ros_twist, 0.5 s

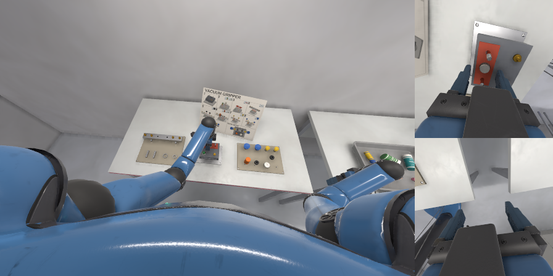R 336 -662 150, 0 0 -100, 0 -100 0, 94. L 526 45 92, 0 0 -100, -100 0 0, 58. Base. Head 6 59. Camera 98 7 894, 51 5 -86, 10 -99 0

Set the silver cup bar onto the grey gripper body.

right_twist: {linear: {x: 0.000, y: 0.000, z: 0.000}, angular: {x: 0.00, y: 0.00, z: 0.00}}
right_gripper: {position: 0.094}
left_twist: {linear: {x: 0.017, y: 0.121, z: 0.081}, angular: {x: 0.00, y: 0.00, z: -0.02}}
left_gripper: {position: 0.058}
cmd_vel: {linear: {x: 0.000, y: 0.000}, angular: {z: 0.000}}
head: {pan: 0.00, tilt: 0.00}
